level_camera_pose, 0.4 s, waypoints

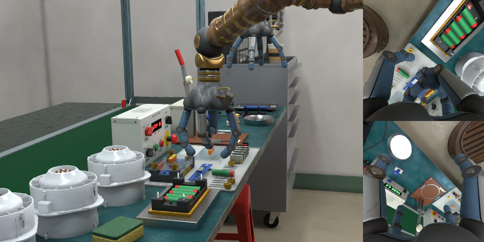R 295 150 1984, 0 100 0, -32 0 -95, 195, tips 0 -110 179, 109 0 179, 0 109 179, -109 0 179. L 61 319 1267, -4 99 -9, -36 -10 -93, 0, tips 0 -13 160, 44 0 179, 0 24 112, -44 0 179. Base. Camera 426, -1 18 98, 100 3 0
R574537746500600500468500405195t500500500i500500500m500500500r500500500 L515580567496599491464490407000t500500500i500500500m500500500r500500500 B500500500

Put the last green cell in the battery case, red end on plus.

R574538746500600500468500405195 L525583588494599486460485409000t500496495m500501502
